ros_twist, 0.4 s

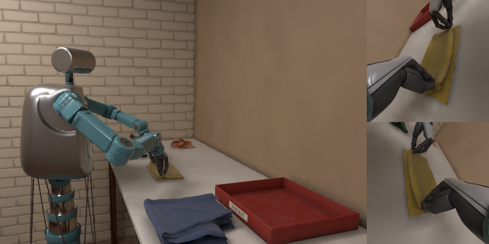R 489 -112 38, 1 0 -100, 71 71 1, 0, tips 15 40 125, 21 47 125, 4 53 125. L 508 130 40, 0 0 -100, -70 71 0, 0, tips 15 -36 125, 22 -50 126, 5 -49 125. Base. Camera 96 -1596 520, 32 94 -14, 95 -32 1

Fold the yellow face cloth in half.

right_twist: {linear: {x: -0.014, y: -0.002, z: -0.016}, angular: {x: -0.02, y: 0.01, z: 0.00}}
right_gripper: {position: 0.000}
right_thumb: {thumb_x: 0.000, thumb_y: 0.000, thumb_z: 0.000}
right_index: {index_x: 0.000, index_y: 0.000, index_z: 0.000}
right_middle: {middle_x: 0.000, middle_y: 0.000, middle_z: 0.000}
left_twist: {linear: {x: -0.014, y: 0.004, z: -0.020}, angular: {x: 0.00, y: 0.00, z: 0.00}}
left_gripper: {position: 0.000}
left_thumb: {thumb_x: 0.000, thumb_y: 0.000, thumb_z: 0.000}
left_index: {index_x: 0.000, index_y: 0.000, index_z: 0.000}
left_middle: {middle_x: 0.000, middle_y: 0.000, middle_z: 0.000}
cmd_vel: {linear: {x: 0.000, y: 0.000}, angular: {z: 0.000}}
